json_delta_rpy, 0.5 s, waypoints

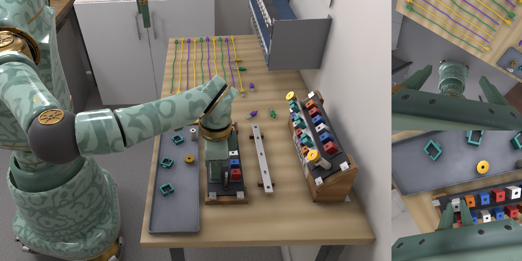R 517 -495 52, 0 0 -100, 27 96 0, 16. L 457 48 228, 0 0 -100, 0 -100 0, 110. Camera 360 -968 625, 18 72 -67, 96 -27 -4

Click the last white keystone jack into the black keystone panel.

{"right": {"position": {"x": -0.8, "y": 0.0, "z": -18.1}, "rotation": {"roll": 0.0, "pitch": 0.1, "yaw": 0.0}, "grip": 0.00}, "left": {"position": {"x": 0.0, "y": -0.1, "z": -0.1}}}
